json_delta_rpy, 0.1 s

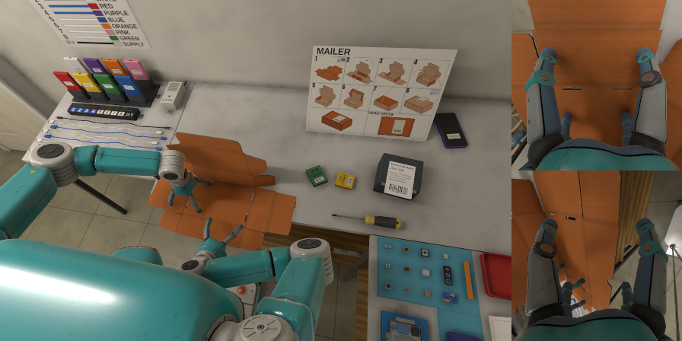R 277 -62 794, 66 -1 -76, -50 75 -44, 126, tips 0 -72 123, 73 0 123, 0 73 123, -72 0 124. L 418 102 778, 1 10 -99, 75 66 7, 126, tips 0 73 123, 73 0 123, 0 -74 122, -73 0 123. Base. Camera 93 -316 1653, 44 20 -87, 20 -97 -13

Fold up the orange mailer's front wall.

{"right": {"position": {"x": 4.7, "y": 3.0, "z": -6.5}, "rotation": {"roll": -0.6, "pitch": -1.1, "yaw": 0.3}}}
